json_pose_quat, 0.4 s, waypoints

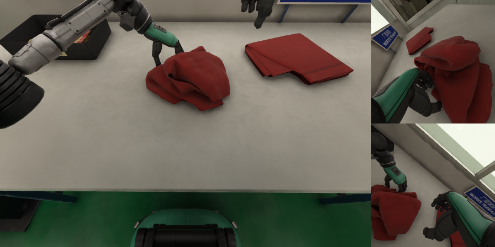R 560 -142 1019, -1 5 -100, 100 8 -1, 57, tips 15 11 125, 21 83 125, 4 83 125, -13 83 122, -28 86 109. L 650 57 821, -9 -2 -100, -17 99 -1, 44, tips 15 -17 124, 21 -76 125, 4 -76 126, -12 -77 122, -28 -79 109. Base. Head 0 41. Camera 202 0 1148, 54 0 -84, 0 -100 0
{"right": {"position": [0.560, -0.142, 1.019], "rotation": [0.021, -0.677, -0.735, -0.015], "gripper": 0.057, "thumb": [0.015, 0.011, 0.125], "index": [0.021, 0.083, 0.125], "middle": [0.004, 0.083, 0.125], "ring": [-0.013, 0.083, 0.122], "little": [-0.028, 0.086, 0.109]}, "left": {"position": [0.650, 0.057, 0.821], "rotation": [0.046, 0.085, -0.995, 0.008], "gripper": 0.044, "thumb": [0.015, -0.017, 0.124], "index": [0.021, -0.076, 0.125], "middle": [0.004, -0.076, 0.126], "ring": [-0.012, -0.077, 0.122], "little": [-0.028, -0.079, 0.109]}, "base": [0.000, 0.000, 0.000], "head": [-0.001, 0.717]}

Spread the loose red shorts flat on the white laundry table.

{"right": {"thumb": [0.015, 0.012, 0.125]}, "left": {"position": [0.650, 0.057, 0.814], "index": [0.021, -0.076, 0.126]}}
